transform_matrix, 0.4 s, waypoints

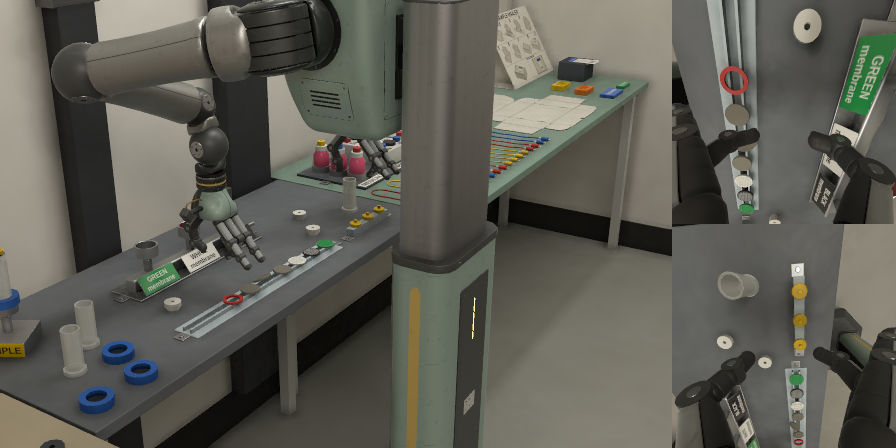R 311 -375 143, 0 0 -100, -100 0 0, 65, tips 0 -42 141, 23 102 130, 0 41 142, -23 102 130. L 365 76 80, 0 0 -100, 100 0 0, 50, tips 0 35 130, 23 -101 131, 0 -33 132, -23 -99 133. Base. Camera -738 1305 806, 51 -77 -38, -84 -55 -1
right matrix: 0.004 -1.000 0.003 0.311 -1.000 -0.004 0.004 -0.375 -0.004 -0.003 -1.000 0.143; gripper: 0.065; thumb: 0.000 -0.042 0.141; index: 0.023 0.102 0.130; middle: 0.000 0.041 0.142; ring: -0.023 0.102 0.130
left matrix: -0.002 1.000 0.003 0.365 1.000 0.002 0.003 0.076 0.003 0.003 -1.000 0.080; gripper: 0.050; thumb: 0.000 0.035 0.130; index: 0.023 -0.101 0.131; middle: 0.000 -0.033 0.132; ring: -0.023 -0.099 0.133
base: 0.000 0.000 0.000

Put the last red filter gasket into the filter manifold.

right matrix: 0.003 -1.000 0.003 0.311 -1.000 -0.003 0.004 -0.376 -0.004 -0.003 -1.000 0.142; gripper: 0.066; thumb: 0.000 -0.043 0.141; index: 0.023 0.103 0.128; ring: -0.023 0.103 0.128
left matrix: -0.002 1.000 0.000 0.294 1.000 0.002 0.004 0.115 0.004 0.000 -1.000 0.034; index: 0.023 -0.103 0.129; middle: 0.000 -0.033 0.131; ring: -0.023 -0.103 0.129
